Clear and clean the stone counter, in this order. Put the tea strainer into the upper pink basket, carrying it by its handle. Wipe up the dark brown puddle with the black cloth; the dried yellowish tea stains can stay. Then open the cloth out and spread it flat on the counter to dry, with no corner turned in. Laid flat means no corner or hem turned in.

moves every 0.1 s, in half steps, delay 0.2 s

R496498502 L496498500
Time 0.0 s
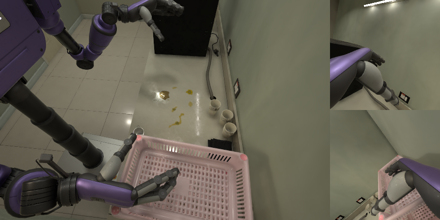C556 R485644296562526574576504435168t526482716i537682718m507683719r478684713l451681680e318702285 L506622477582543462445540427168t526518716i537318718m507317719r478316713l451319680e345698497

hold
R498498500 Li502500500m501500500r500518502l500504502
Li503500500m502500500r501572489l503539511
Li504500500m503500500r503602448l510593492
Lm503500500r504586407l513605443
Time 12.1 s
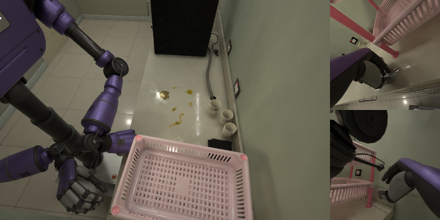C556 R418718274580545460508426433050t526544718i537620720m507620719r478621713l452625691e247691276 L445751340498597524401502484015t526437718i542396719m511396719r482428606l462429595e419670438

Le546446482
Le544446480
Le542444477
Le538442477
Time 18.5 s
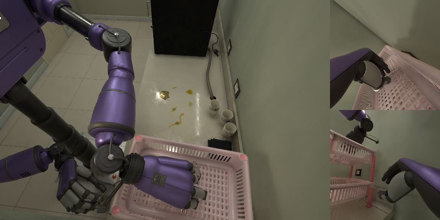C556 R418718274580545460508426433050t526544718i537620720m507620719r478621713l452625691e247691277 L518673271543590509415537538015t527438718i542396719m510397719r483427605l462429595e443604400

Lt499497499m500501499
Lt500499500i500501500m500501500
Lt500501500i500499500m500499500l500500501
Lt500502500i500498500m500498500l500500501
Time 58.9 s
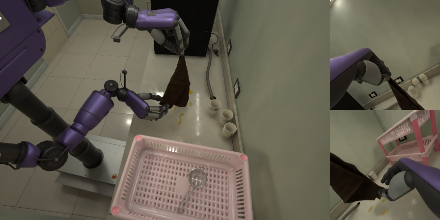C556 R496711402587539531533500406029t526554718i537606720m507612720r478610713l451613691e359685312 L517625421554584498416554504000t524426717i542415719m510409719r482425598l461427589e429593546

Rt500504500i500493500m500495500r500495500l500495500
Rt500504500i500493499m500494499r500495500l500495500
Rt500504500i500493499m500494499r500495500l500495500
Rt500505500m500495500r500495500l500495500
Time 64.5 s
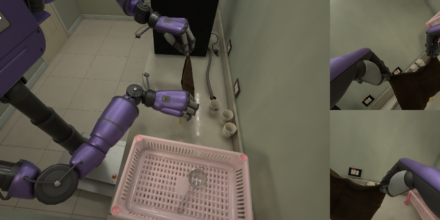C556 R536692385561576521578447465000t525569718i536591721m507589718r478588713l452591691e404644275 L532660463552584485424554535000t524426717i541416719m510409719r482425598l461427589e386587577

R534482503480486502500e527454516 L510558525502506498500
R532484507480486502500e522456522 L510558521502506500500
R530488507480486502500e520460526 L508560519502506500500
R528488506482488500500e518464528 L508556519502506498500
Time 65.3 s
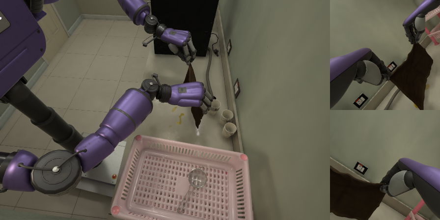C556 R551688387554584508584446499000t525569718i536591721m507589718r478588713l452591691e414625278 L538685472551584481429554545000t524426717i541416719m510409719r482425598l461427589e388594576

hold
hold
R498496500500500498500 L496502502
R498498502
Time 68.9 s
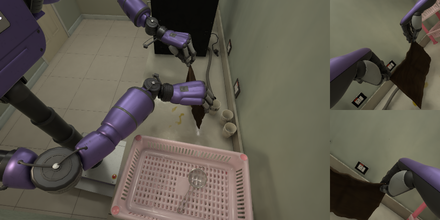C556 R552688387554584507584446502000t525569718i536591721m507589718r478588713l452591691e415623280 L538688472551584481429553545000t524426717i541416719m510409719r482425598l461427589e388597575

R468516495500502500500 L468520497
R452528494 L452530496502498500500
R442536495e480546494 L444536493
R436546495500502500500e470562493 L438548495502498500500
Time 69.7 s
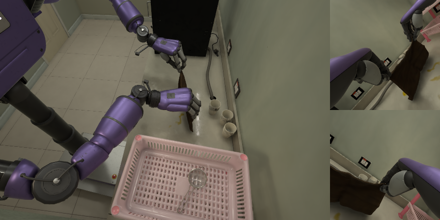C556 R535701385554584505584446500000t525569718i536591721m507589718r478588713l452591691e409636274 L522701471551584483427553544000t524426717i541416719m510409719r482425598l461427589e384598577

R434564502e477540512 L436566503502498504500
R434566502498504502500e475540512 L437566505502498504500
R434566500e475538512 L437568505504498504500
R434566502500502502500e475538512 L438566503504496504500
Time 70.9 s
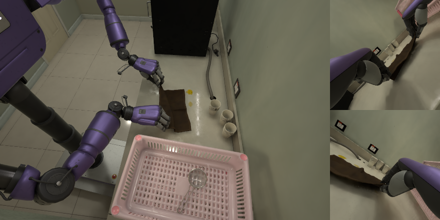C556 R494742386554584501584446494000t525569718i536591721m507589718r478588713l452591691e389663275 L483742472548587489422548540000t524426717i541416719m510409719r482425598l461427589e379611575

R462528497498502502500e488512505 L460528499
R466520495500502504500 L466520495502498502500
R470514495 L472516498
R482506498 L484508499502500502500
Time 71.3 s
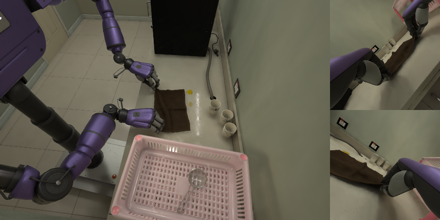C556 R485749386554584500584446492000t525569718i536591721m507589718r478588713l452591691e384668276 L474749472547588490421547540000t524426717i541416719m510409719r482425598l461427589e378615574

hold
L498500502
hold
hold
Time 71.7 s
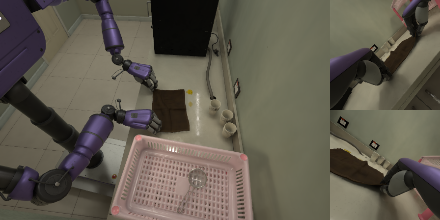C556 R482751385553585500585447492000t525569718i536591721m507589718r478588713l452591691e383670276 L471751471546588491420546540000t524426717i541416719m510409719r482425598l461427589e378617574

hold
L498496500
R498496498
hold
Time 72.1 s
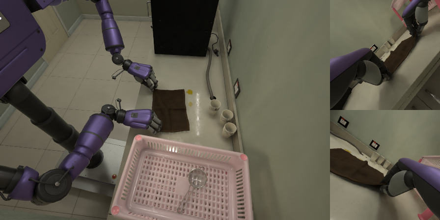C556 R482751385553585499585448492000t525569718i536591721m507589718r478588713l452591691e383670276 L471751472546588491420546540000t524426717i541416719m510409719r482425598l461427589e378617574

R498498500
hold
hold
hold
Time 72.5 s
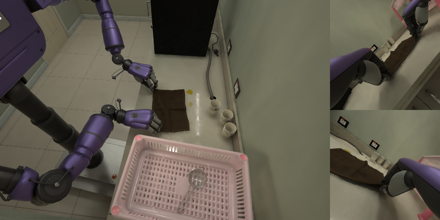C556 R482750385553585500585448492000t525569718i536591721m507589718r478588713l452591691e383670275 L471751471546588491420545540000t524426717i541416719m510409719r482425598l461427589e378616574

R500496500t504531488i499481493m501496498r500502500l500502500 L500498500t506472489i496509496m500513493r500500501l501500501
R504494500t503513495i500496497m501506500r499510500l499510501 L502496498t504491495i499498499m501500496r500503507l501501503
R504494500t501492499i501511500m500516501r499521501l497517501 L504496498t502514500i500483501m501486499r500504514l501502508
R504494500t501485500i500510498m500516501r501515500l500514500 L504496498t502518501i501478501m501483500r500502509l501503508
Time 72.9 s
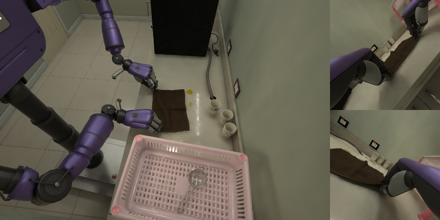C556 R483750385553585500585447492000t525569718i536592721m507589718r478589713l452592691e383670276 L472750471546588491420546540000t524426717i541414719m510408719r482425599l461427590e378616574

R504494498t501481501i500517498m500516501r501512500l501509499 L502496498t502524502i500478500m500484501r500501504
Rt500489501i500512499m500508501l502508499 L502494498t500512501i500489500m500492501r500500504l500501503
R500496498t500497500i500507500 Lm500498500l500500503
R500496500l500504500 L498498500m500501500l501500503
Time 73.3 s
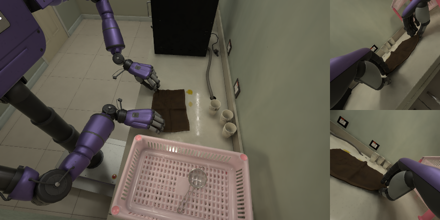C556 R484749385553585499585448492027t526555717i537607719m507609719r479608713l452609691e383669276 L473750471546588491420546540027t526443717i541391719m511389719r482429610l462430598e378616574

R498496500i500499501m500499500 Lt500503500i500501500r500501503l501500503
R496494498 L496498502l501500503
R492496497t500501500 L494498503l501501502
R488496497 L490498505t500502501l501501502
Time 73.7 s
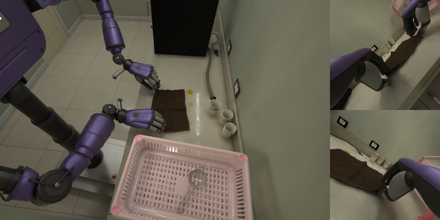C556 R484749385552585500585448492031t526553717i537610719m507610719r478610713l452614691e383669275 L473749471546588491420545540030t526447717i541390719m511389719r483429615l462431602e378616574

R482498496e502498500 L485498507t500500501
R478500494e502498498 L481498508t500499500
R472500494e499500494 L477500510
R466500493e495504492 L473500510t500498500
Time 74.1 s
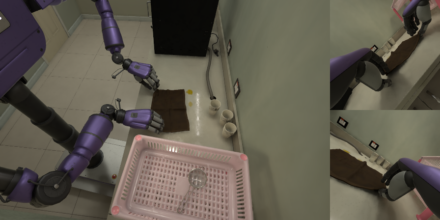C556 R482748384553585500585447492030t526554717i537610720m507610719r478610713l452614691e383669274 L471749472546588491420546540032t526448718i541390719m511389719r483430616l463432604e378615575

R464498493e495504492 L473496512t500499500
R466498493e495504492 L475492512
R468492493e497502492 L481482510
R472482494e501498490 L485470507
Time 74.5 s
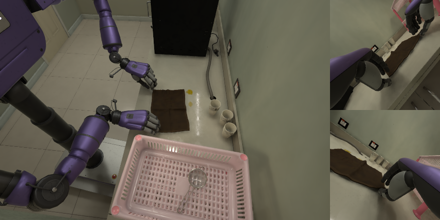C556 R475748383553585500585447492030t526554717i537610720m507610719r478610713l452614691e381670271 L466748474546588491420546540030t526446718i541390719m511390719r483430616l463432604e376613576

R482466496e509490491 L490460503
R490454499e515486491 L494458503
R494448501e517484493 L496460502
R496452502e516484495 L496464504
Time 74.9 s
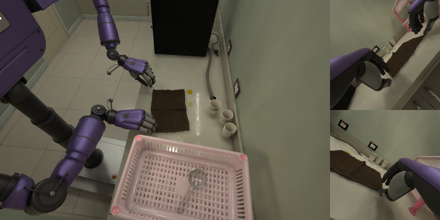C556 R470743381553585500584447492030t526554717i537610720m507610719r478610713l452614691e380671268 L464742475546588491420546540030t526446718i541390719m511390719r483430616l463432604e374608578

R498462502e514486497 L496472502
R496474500e512490499 L496482502
L498492502
R498494500
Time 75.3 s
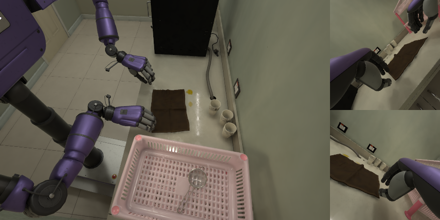C556 R470735381552585500585448492030t526554717i537610720m507610719r478610713l452614691e382668266 L463735475546588491420545540030t526446718i541390719m511390719r483430616l463432604e373601580

hold
hold
R512500505 L510500497
R529502509 L529502494500498500500
R553504513498498502500e523480518 L555504491498498502500
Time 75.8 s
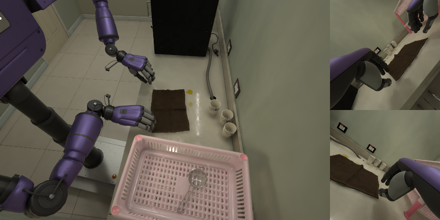C556 R470734381553585500585448492030t526554717i537610720m507610719r478610713l452614691e383668266 L464734475546588491420545540030t526446718i541390719m511390719r483430616l463432604e373600580

R569504518498496502500e532472521 L575506488496498502500
R583502521500496504500e536470527 L590504484496498502500
R588504522500494504500e533470531 L594506482496496502500
R594502524500494502500e531470535 L600502480496496500500
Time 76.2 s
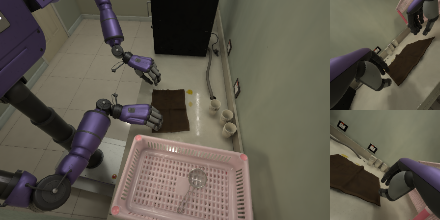C556 R483735384551586499586449494030t526554717i537610720m507610719r478610713l452614691e387665270 L477736473545589490419545538030t526446718i541390719m511390719r483430616l463432604e376605578

R594502522502494500500e533470541 L598502480496496498500
R592504522502494500500e516486546 L598502480496496498500
R594500522502494500500e506498553 L598502482496496498500
R590502522502494500500e511490559 L598502482496496498500
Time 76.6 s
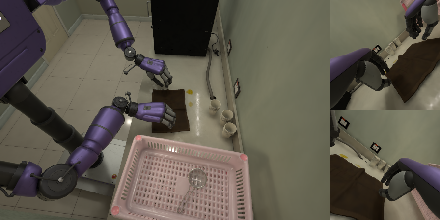C556 R503738389548588499588452498029t526554717i537610720m507610719r478610713l452614691e393659278 L498738468543589489417544535030t526446718i541390719m511390719r483430616l463432604e383613573

R590502522502496498500e520476566 L598504482496496498500
R586502521502496496500e522470572 L596502482496494498500
R577504519502496496500 L588504483496494498500
R557506513502496496500 L565508487496496496500e550542450
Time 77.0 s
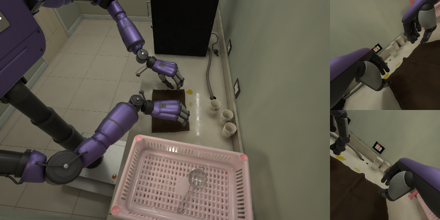C556 R524740394544590500590456502029t526554717i537610720m507610719r478611713l452614691e397656290 L520740463542590487416544532030t526446718i541390719m511390719r483430616l463432604e392621566

R536514507 L543516492498498496500e540540455
R518520504 L524522496
R508524503 L512526499
R500524500 L504528500
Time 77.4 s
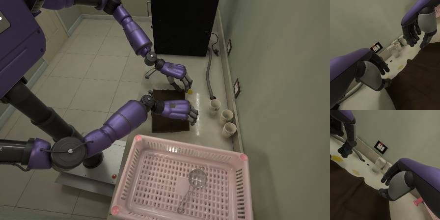C556 R536744396543590501590457504029t526554717i537610720m507610719r478611713l452614691e400651302 L533743460542590485415544530030t526446718i541390719m511390719r483430616l463432604e400627559

R496522500500500496500 L498526500500498498500
R494512499 L496516502
R496502498 L496502502
R497496494 L495500508
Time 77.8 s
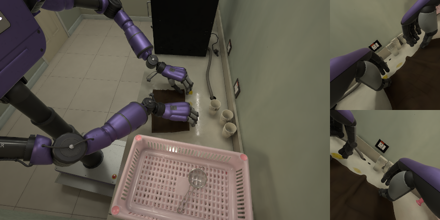C556 R537749397545589502589455504029t526554717i537610720m507610719r478611713l452614691e398653306 L535749460542589485415545529029t526445717i541390719m511390719r483430616l463432604e401632555

R497498490 L497500510
R497498488t500499501 L497500512
R497496490 L497498512t500502500
R497482494 L497486508t499502501
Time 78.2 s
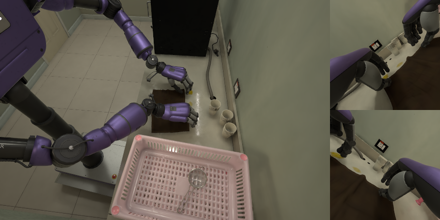C556 R537749395545589501589455503029t526554717i537610720m507610719r478611713l452614691e398653306 L535749461543589486416545529029t527445717i541390719m511390719r483430616l463432604e400633556

R496466500 L498470504
R494450501e516478499 L492450501500500498500e518480500
R488440503500500498500e517476489 L484440503500500498500e511470507
R473430508500500496500e514484479 L473430506498500496500t500499499e499470514
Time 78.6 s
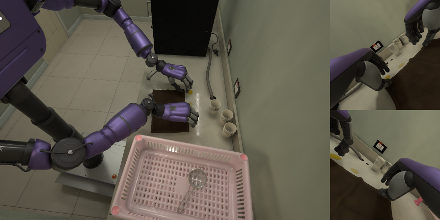C556 R537745394546589502589454503030t526553718i537610720m507610719r478611713l452614691e398653302 L535745463543589486416545529031t526447718i541390719m511390719r483430616l463432604e399631557

R459426513499498494500e508490473 L461426511497500494500e488468521
R451420514499498492500e506492472 L449422514497502492500
R447418514499500492500e506492476 L445422513497502492500
R448426516499500494500e506494482 L449428514497502492500
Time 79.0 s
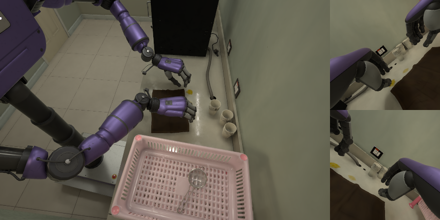C556 R531730395550587502586450503030t526553718i537610720m507610719r478611713l452614691e400651292 L529730464547587485418549527030t526446717i541390719m511390719r483430616l463432604e396622564

R455438512499500494500e505494488 L455440512497502494500
R467456509e504492496 L467456509496502496500
R479472508498500498500e506490503 L477472506
R490486505e505494506 L488488501
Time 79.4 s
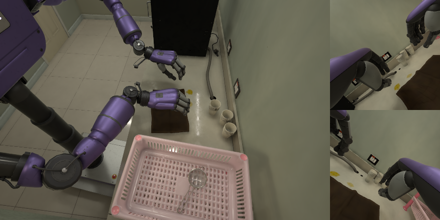C556 R521714398556583502583444503030t526553718i537610720m507610719r478611713l452614691e400651285 L519714467553583483421555527030t526446717i541390719m511390719r483430616l463432604e387611572

hold
hold
hold
hold
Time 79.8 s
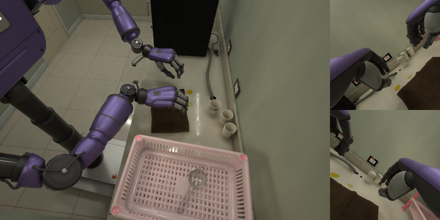C556 R520712399556583502583444503030t526553718i537610720m507610719r478611713l452614691e401651284 L517712467553583483421556527030t526446717i541390719m511390719r483430616l463432604e385608574

hold
hold
L498500502
hold
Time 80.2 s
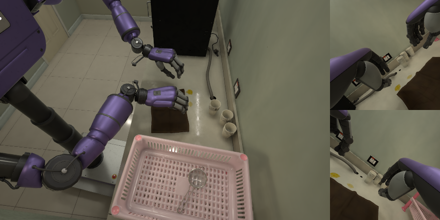C556 R519712399556583502583444503030t526553718i537610720m507610719r478611713l452614691e401650284 L517712467553583482421555527030t526446717i541390719m511390719r483430616l463432604e385608574

hold
hold
hold
hold
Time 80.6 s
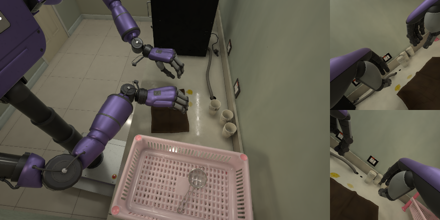C556 R520712399556583502583444503030t526553718i537610720m507610719r478611713l452614691e401650285 L517712467553583482421555527030t526446717i541390719m511390719r483430616l463432604e385608574

hold
hold
hold
hold
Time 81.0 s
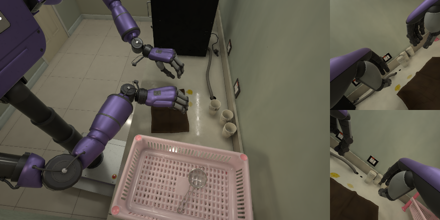C556 R520712399556583502583444503030t526553718i537610720m507610719r478611713l452614691e401650285 L517712467553583482421555527030t526446717i541390719m511390719r483430616l463432604e385608574

done
